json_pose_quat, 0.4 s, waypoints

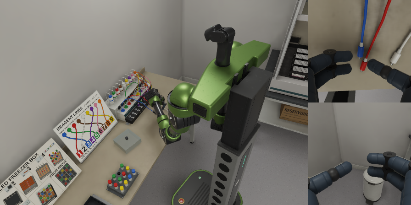R 329 -639 930, 53 -84 -7, -84 -54 8, 22, tips 0 -20 130, 12 19 131, -12 19 131. L 525 -100 856, -3 1 -100, 2 -100 -1, 22, tips 0 20 130, 12 -19 130, -12 -19 130. Base. Camera -358 844 2121, 53 -53 -67, -75 -66 -7
{"right": {"position": [0.329, -0.639, 0.930], "rotation": [0.354, 0.653, -0.327, 0.585], "gripper": 0.022, "thumb": [0.000, -0.020, 0.130], "index": [0.012, 0.019, 0.131], "middle": [-0.012, 0.019, 0.131]}, "left": {"position": [0.525, -0.100, 0.856], "rotation": [0.006, -1.000, -0.011, 0.016], "gripper": 0.022, "thumb": [0.000, 0.020, 0.130], "index": [0.012, -0.019, 0.130], "middle": [-0.012, -0.019, 0.130]}, "base": [0.000, 0.000, 0.000]}

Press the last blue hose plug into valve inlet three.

{"left": {"position": [0.525, -0.100, 0.849], "thumb": [0.000, 0.020, 0.129]}}
